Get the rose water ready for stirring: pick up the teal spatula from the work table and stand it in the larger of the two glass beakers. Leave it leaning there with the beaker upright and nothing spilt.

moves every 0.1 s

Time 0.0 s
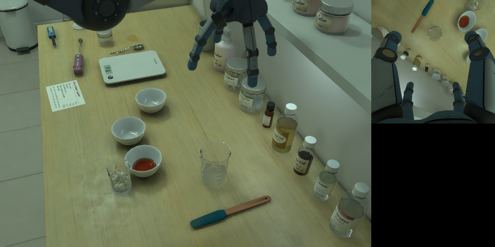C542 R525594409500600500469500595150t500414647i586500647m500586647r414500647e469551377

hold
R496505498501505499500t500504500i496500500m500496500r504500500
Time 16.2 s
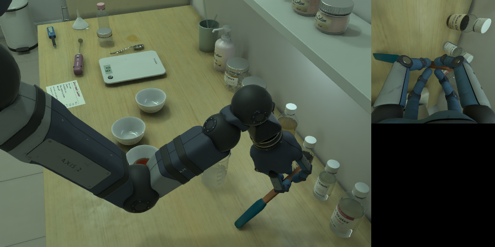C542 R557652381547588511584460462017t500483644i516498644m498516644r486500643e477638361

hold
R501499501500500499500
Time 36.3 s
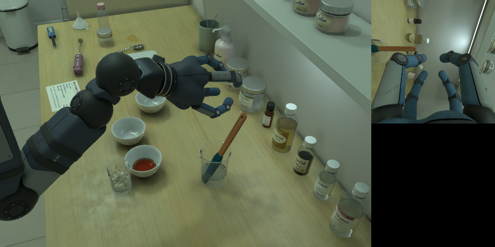C542 R522609405576544547563434459042t500471646i529500647m500529646r471500646e428621347

hold
hold
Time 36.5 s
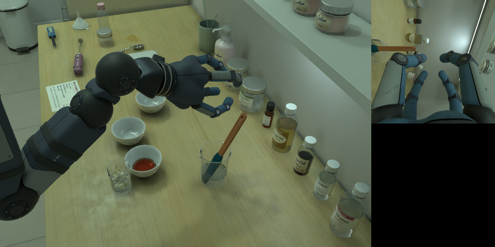C542 R522609405576544547563434459042t500471646i529500647m500529646r471500646e428622347

hold
hold
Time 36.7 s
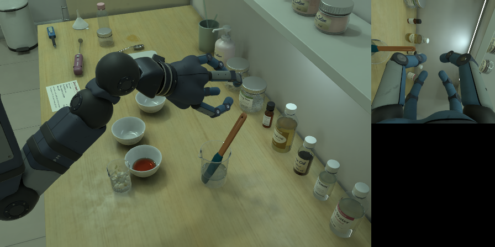C542 R522609405576544547563434459042t500471646i529500647m500529646r471500646e428622347

hold
hold
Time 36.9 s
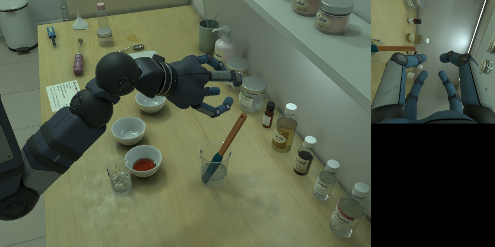C542 R522609405576544547563434459042t500471646i529500647m500529646r471500646e428622347

hold
hold
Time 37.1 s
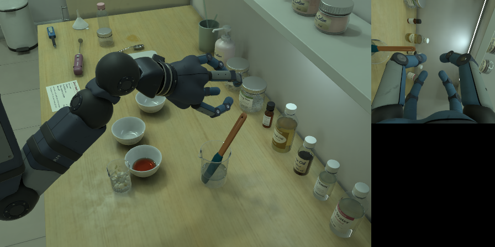C542 R522609405576544547563434459042t500471646i529500647m500529646r471500646e428622347

hold
hold
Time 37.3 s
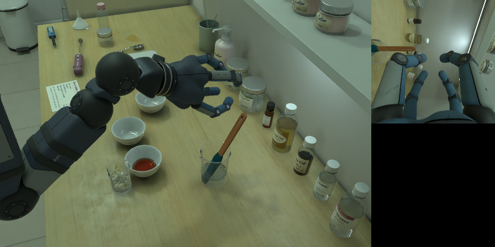C542 R522609405576544547563434459042t500471646i529500647m500529646r471500646e428622347

hold
hold
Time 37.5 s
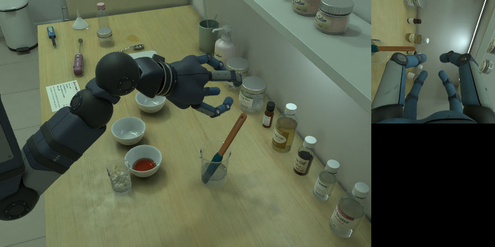C542 R522609405576544547563434459042t500471646i529500647m500529646r471500646e428622347

done
